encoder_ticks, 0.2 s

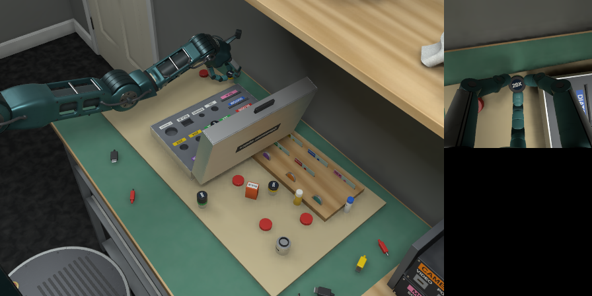R joints 6 65 38 34 -56 112, 811 -36 924, 44 -11 -89, -65 -73 -23, 23, tips 0 -22 152, 17 10 151, -16 9 151. Torso joints 567. Base. Camera -47 -887 1900, 47 48 -75, 73 -69 1
2119,2787,2483,2439,1416,3325,23,0,-22,152,17,10,151,-16,9,151,567,0,0,2048

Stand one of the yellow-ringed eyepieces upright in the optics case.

2168,2764,2567,2555,1290,3219,9,0,-11,147,4,2,145,-3,1,144,567,0,0,2048
